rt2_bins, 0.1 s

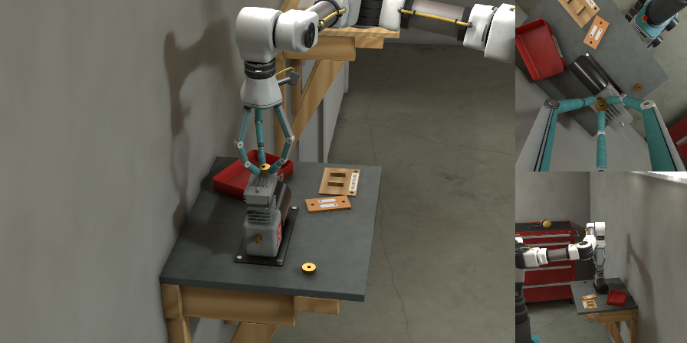R 628 -40 979, 0 0 -100, -15 99 0, 21, tips 0 -16 199, 14 9 199, -14 9 199. Base. Camera 567 1456 1832, 4 -87 -50, -100 -3 -4

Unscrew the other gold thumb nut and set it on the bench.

0 128 128 128 127 128 172 246 128 128 128 128 128 128 128 128 128 128 128 128
